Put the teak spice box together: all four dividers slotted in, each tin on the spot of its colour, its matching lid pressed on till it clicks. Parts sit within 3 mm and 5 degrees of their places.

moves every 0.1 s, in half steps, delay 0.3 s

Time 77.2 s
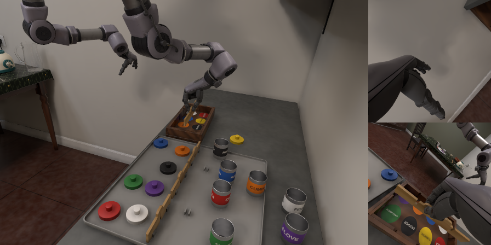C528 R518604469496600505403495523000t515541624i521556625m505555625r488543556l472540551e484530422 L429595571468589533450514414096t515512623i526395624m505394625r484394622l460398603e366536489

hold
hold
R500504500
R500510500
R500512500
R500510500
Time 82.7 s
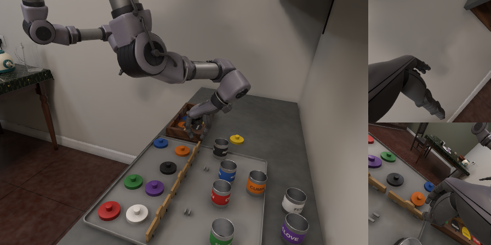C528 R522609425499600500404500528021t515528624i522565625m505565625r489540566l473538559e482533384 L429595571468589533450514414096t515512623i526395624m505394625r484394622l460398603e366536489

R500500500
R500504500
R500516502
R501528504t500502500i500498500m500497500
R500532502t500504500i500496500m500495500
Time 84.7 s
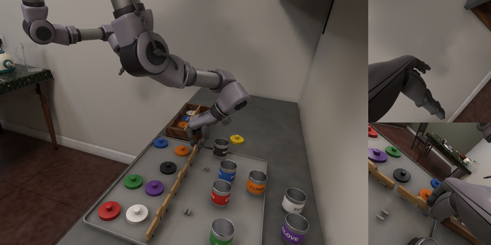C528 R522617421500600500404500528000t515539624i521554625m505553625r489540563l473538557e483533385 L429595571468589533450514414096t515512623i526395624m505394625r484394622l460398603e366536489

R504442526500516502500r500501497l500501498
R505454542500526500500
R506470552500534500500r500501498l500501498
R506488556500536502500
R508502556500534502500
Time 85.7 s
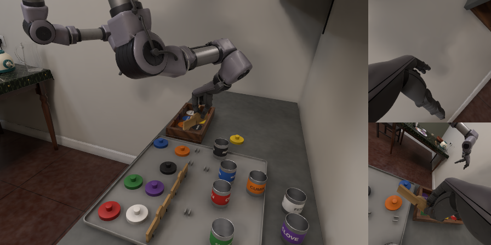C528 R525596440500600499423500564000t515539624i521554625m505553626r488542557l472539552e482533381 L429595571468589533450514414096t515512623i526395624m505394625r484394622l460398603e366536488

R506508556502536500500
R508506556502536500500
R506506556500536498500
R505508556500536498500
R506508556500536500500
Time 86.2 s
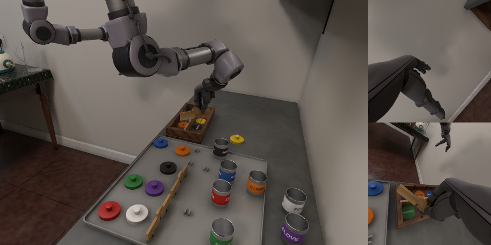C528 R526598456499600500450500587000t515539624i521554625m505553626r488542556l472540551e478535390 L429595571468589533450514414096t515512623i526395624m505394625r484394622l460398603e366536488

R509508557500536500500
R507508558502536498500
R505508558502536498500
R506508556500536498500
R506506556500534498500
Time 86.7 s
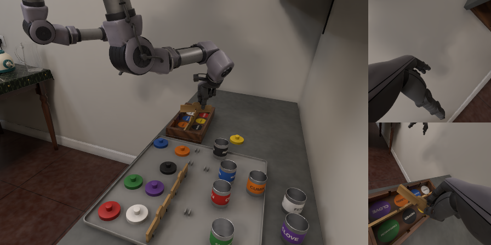C528 R529600471499600499482501598000t515539624i521554625m505553626r488542556l472540551e472536402 L429595571468589533450514414096t515512623i526395624m505394625r484394622l460398603e366536488

R506506554500534498500
R505506542500528500500
R504504528500518500500
R503502512
hold
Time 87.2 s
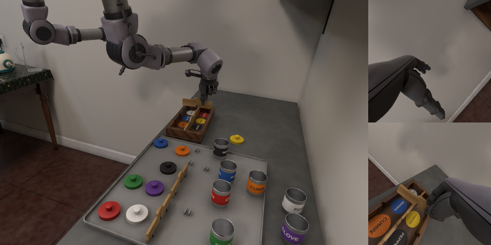C528 R530602485500600500512500599000t515539624i521554625m505553626r488542556l472540551e467535415 L429595571468589533450514414096t515512623i526395624m505394625r484394622l460398603e366536488

hold
hold
R500508500504498501500
R500518500507496503500
R500522498505498503500
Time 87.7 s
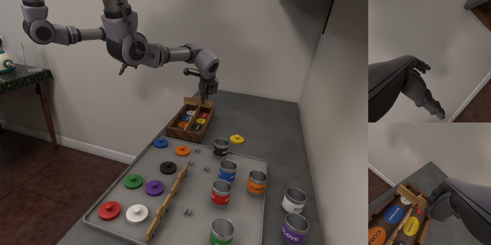C528 R531603490500600499524501597000t515539624i521554625m505553626r488542556l472540551e466535419 L429595571468589533450514414096t515512623i526395624m505394625r484394622l460398603e366536488

R500520500
R500514500
hold
hold
hold
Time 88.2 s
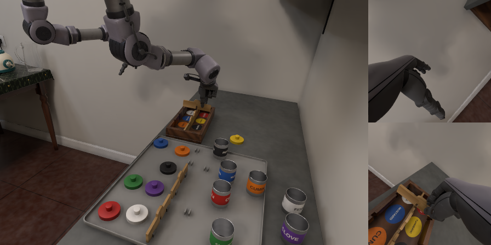C528 R531607491498600503522498597000t515539624i521554625m505553626r488542556l472540551e468535418 L429595571468589533450514414096t515512623i526395624m505394625r484394622l460398603e366536489

R500502500
R500506500
R500510500
R502510500500500498500
R502508500
R500506500499500496500t507537479i498477488r500501500
R500506500
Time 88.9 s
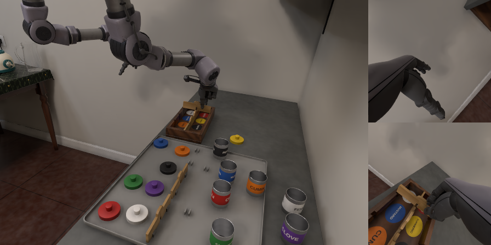C528 R531609490498600503522498598000t515539624i521554625m505553626r488542556l472540551e469534418 L429595571468589533450514414096t515512623i526395624m505394625r484394622l460398603e366536489

R500506498499500496500
R500508498
R498510500500500498500
R500510500
R498512500
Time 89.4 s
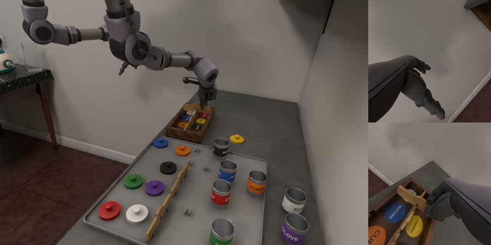C528 R531610491501600502522498598000t515539624i521554625m505553625r488543556l472540551e468534419 L429595571468589533450514414096t515512623i526395624m505394625r484394622l460398603e366536488

R500512500
R500510498
R500510498
R500512500
R500512500
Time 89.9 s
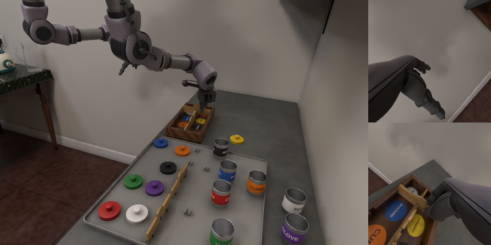C528 R531613491502600502522498598000t515539624i521554625m505553625r488543556l472540551e469534420 L429595571468589533450514414096t515512623i526395624m505394625r484394622l460398603e366536489

R500510498
R500510498
R500512500
R500510500
R500500500
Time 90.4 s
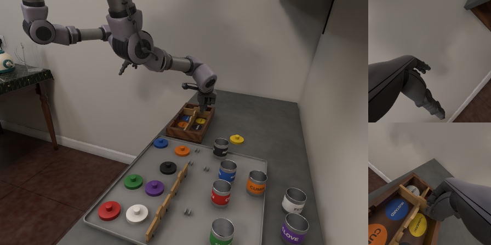C528 R531616491502600502522498598000t515539624i521554625m505553625r488543556l472540551e470534420 L429595571468589533450514414096t515512623i526395624m505394625r484394622l460398603e366536489

R500500498
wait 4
Rt505534482i498479490m500481489
Rt502516494i499490496m500491496
Rt500499500i500501500m500499500
Rm500500499
Rm500501500
Rt500500499i500501500
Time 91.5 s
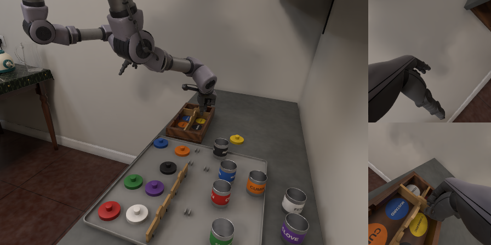C528 R531617491502600502522497598000t515539624i521554625m505553626r488543556l472540551e471534421 L429595571468589533450514414096t515512623i526395624m505394625r484394622l460398603e366536489

Rt500499500i500501500m500501500
Rt500495500i501505500m500506499r500499501l500499501
Rt500492500i501508499m500511498r500499505l500499504
Rt500495500i501506500m500508499r500499505l501498505
Rr500499505l500498505
Rm500500501r500499505l500499504
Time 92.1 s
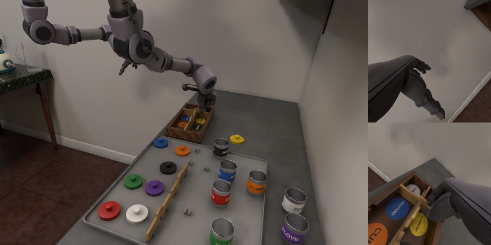C528 R531617491502600502522498598005t515536624i521557626m505556626r488543556l472540551e471534421 L429595571468589533450514414096t515512623i526395624m505394625r484394622l460398603e366536489

Rr500498504l500500503
Rm500499500r500499503
R498498500
R499478496
R498450490500496500500t500499500i500501500m500501500
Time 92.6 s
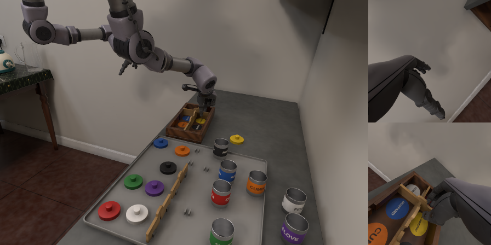C528 R531617490502600502522498598019t515530624i522564626m505564625r489541564l473537558e471534421 L429595571468589533450514414096t515512623i526395624m505394625r484394622l460398603e366536489

R495444468500486500500
R489456441498476500500
R484476422498468502500
R483494414500464502500
R482504410500462502500
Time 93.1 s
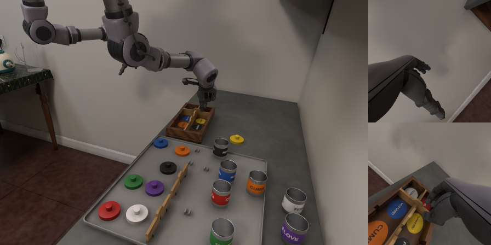C528 R530609488502600502517497598020t515529624i522564626m505564625r489540566l473538559e467535416 L429595572468589533450514414096t515512623i526395624m505394625r484394622l460398603e366536489

R482506410498462502500
R482504412498462502500
R484504409498462502500
R484506409500462500500
R482506410500462500500
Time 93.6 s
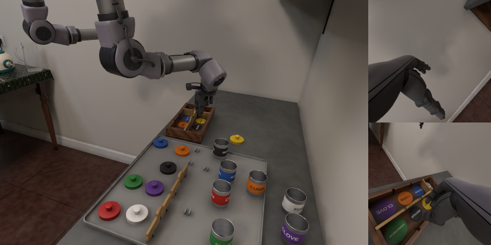C528 R526606467501600502488498599021t515529624i522565626m505565625r489540566l473538559e468537395 L429595571468589533450514414096t515512623i526395624m505394625r484394622l460398603e366536489

R482506412498462502500
R484506409498462502500
R484504411498464500500
R482504412498464500500
R481504414500462502500
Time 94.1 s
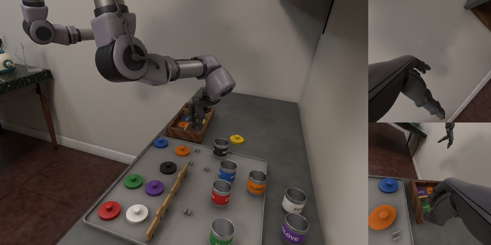C528 R520607440500600501450499587021t515529624i522565626m505565625r489540566l473538559e473534375 L429595571468589533450514414096t515512623i526395624m505394625r484394622l460398603e366536489

R482504410498462502500
R482504412498464500500
R483506414498464500500
R482506412498462500500
R483504414500464500500
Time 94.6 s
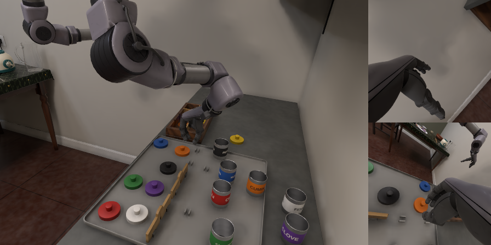C528 R516608417500600501425499566021t515529624i522565626m505565625r489540566l473538559e477527360 L429595571468589533450514414096t515512623i526395624m505394625r484394622l460398603e366536489

R485502425500468500500
R489502443498476500500
R493502469498486500500
hold
hold
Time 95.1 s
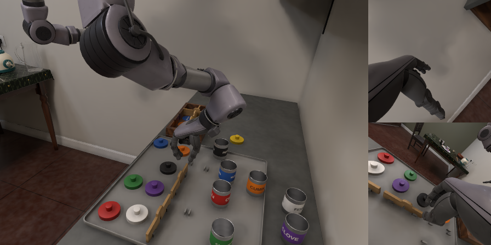C528 R511610392500600501406500534021t515529624i522565626m505565625r489540566l473538559e477521349 L429595571468589533450514414096t515512623i526395624m505394625r484394622l460398603e366536489

hold
R502514500
R502528500t500502500i500497500m500498500
R500534502t500505500i499494500m500495500
R500532502
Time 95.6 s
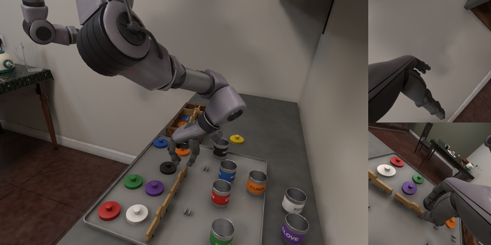C528 R510610388500600500404500528021t515529624i522565626m505565625r489540566l473538559e477520348 L429595571468589533450514414096t515512623i526395624m505394625r484394622l460398603e366536489

R500526502t500504500i499494500m500495500
R500518500t500504500i499494500m500495500
R500510500t500504500i499494500m500495500
Rt500504500i499494499m500495500
Rt500499500i500498499m500495500
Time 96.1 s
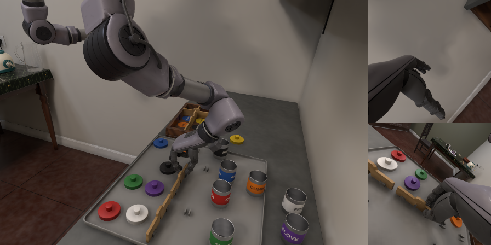C528 R510618388500600500404500529009t515534624i521558626m505559625r489540566l473538559e476524355 L429595571468589533450514414096t515512623i526395624m505394625r484394622l460398603e366536488

Rt501507498i499494498m500497499
Rt503524490i499487494m500491494r500500498l500500498
Rt505537481i498480491m500485490r500500497
R502496500t506539478i498478489m500483489l500500497
R502474500i498477489r500500497
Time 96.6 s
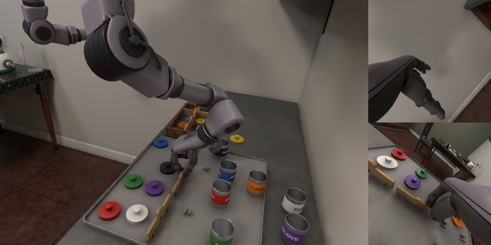C528 R510619388500600500404500529003t515535625i521554626m505553626r489540566l473538559e476525356 L429595571468589533450514414096t515512623i526395624m505394625r484394622l460398603e366536488

R502452500t506537479r500500497l500500498
R503438503502502500500l500500498
R502432510502504500500r500500497l500500498
R502436518500510500500
R505442530500516502500r500501497l500501498
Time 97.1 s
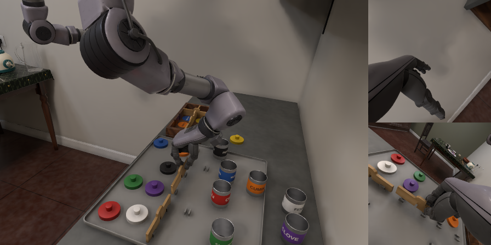C528 R510612388500600500404500529000t515539623i521554626m505553625r489540561l473538555e477522351 L429595571468589533450514414096t515512623i526395624m505394625r484394622l460398603e366536489

R509452547500524502500
R512464561500530500500
R512484571502534500500i498476488r500501499l500501499
R512500573502536500500
R512506573500536500500
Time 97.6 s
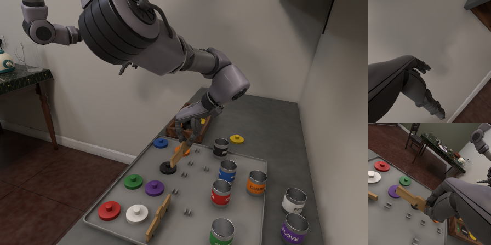C528 R512597395500600500408500540000t515539623i521554626m505553625r488541557l473538553e482512341 L429595571468589533450514414096t515512623i526395624m505394625r484394622l460398603e366536489

R514508573500538500500r500501499l500501499
R514508573500538500500
R512508571502536500500
R512508573502536500500
R514508571500536500500
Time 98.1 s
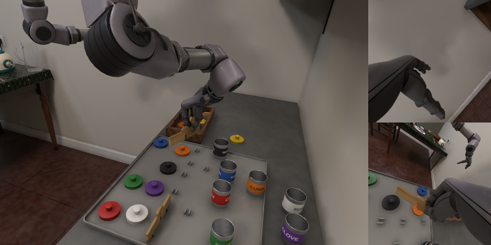C528 R515596416500600499430500571000t515539623i521553626m505553625r488543556l472540551e479520350 L429595571468589533450514414096t515512623i526395624m505394625r484394622l460398603e366536488

R514508571500534500500
R512506571500534498500
R512506571500536498500
R512508571502536498500
R514508571502536498500
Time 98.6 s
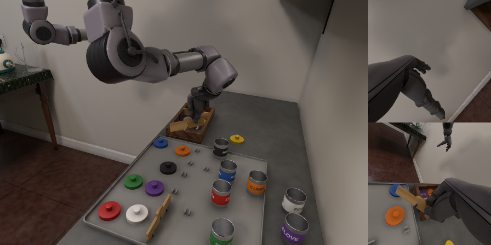C528 R519598436499600500458500591000t515539623i521553626m505553625r488543555l472540551e473530365 L429595571468589533450514414096t515512623i526395624m505394625r484394622l460398603e366536488

R512508573500536500500
R512506571500536500500
R514508571500536498500
R512508569500534498500
R512506571500534500500
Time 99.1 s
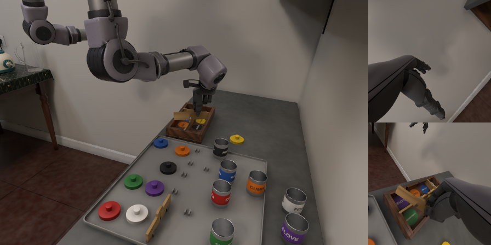C528 R523601456499600500491500600000t515539623i521553626m505553625r488543555l472540551e466536383 L429595571468589533450514414096t515512623i526395624m505394625r484394622l460398603e366536488

R510504555500528500500
R506504538500520498500
R502502518500510498500
R501500506
hold
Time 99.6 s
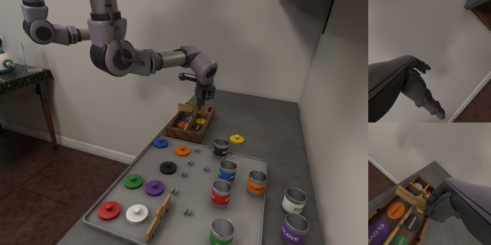C528 R526602474499600500521500598000t515539623i521553626m505553625r488543555l472540551e460538402 L429595571468589533450514414096t515512623i526395624m505394625r484394622l460398603e366536488

hold
R500504500505500503500
R502508500508500506500
R504512499508500506500
R502514500508500506500
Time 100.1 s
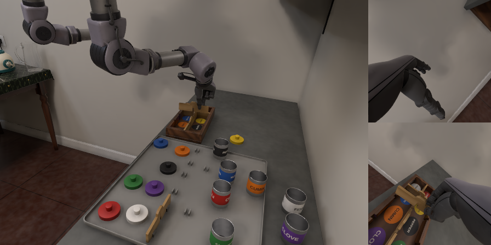C528 R526603475500600500524500597000t515539623i521553626m505553625r488543555l472540551e459538405 L429595571468589533450514414096t515512623i526395624m505394625r484394622l460398603e366536488

R502518500505500505500
R500522498
R500514500
hold
hold
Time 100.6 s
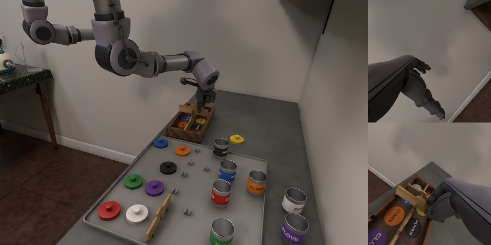C528 R527607475494600506524495597000t515539623i521553626m505553625r488543555l472540551e463538402 L429595571468589533450514414096t515512623i526395624m505394625r484394622l460398603e366536489

hold
R500504500
R500508500502500502500
R502510500
R502510500500500498500
R500506500
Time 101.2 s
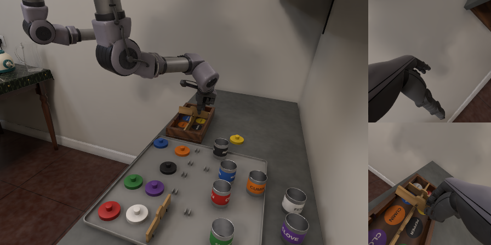C528 R526609475494600507524495597000t515539623i521553626m505553625r488543555l472540551e464537403 L429595571468589533450514414096t515512623i526395624m505394625r484394622l460398603e366536489

R498506500499500496500
R500504500499500496500
R498504500499500496500
R498506500
R500510500
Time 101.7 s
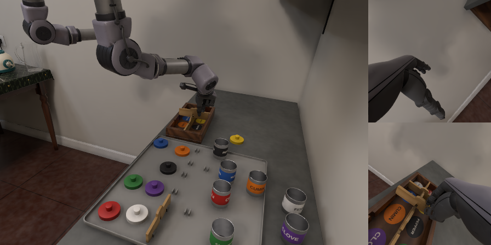C528 R527611475496600507524495597000t515539623i521553626m505553625r488543555l472540551e464537403 L429595571468589533450514414096t515512623i526395624m505394625r484394622l460398603e366536489

R500510502
R500510500
R500510500
R500510500
R500510500
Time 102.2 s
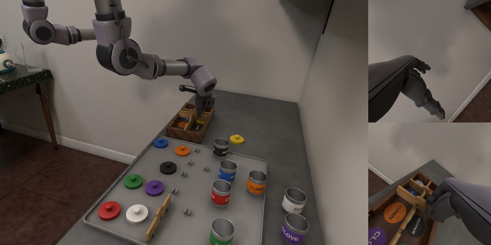C528 R527613475497600506524495597000t515539623i521553626m505553625r488543555l472540551e464537404 L429595571468589533450514414096t515512623i526395624m505394625r484394622l460398603e366536489

R500512500t506536480i498475487m500484490
R500512500
R500510500
R500512500
R500510500
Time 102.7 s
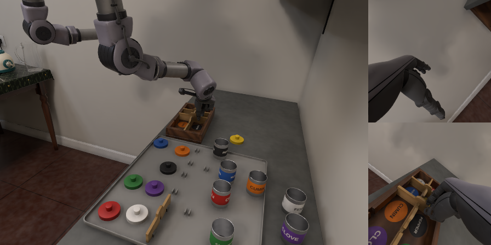C528 R527616475497600506524494597000t515539623i521553626m505553625r488543555l472540551e465537405 L429595571468589533450514414096t515512623i526395624m505394625r484394622l460398603e366536489

R500500500
hold
hold
hold
hold
hold
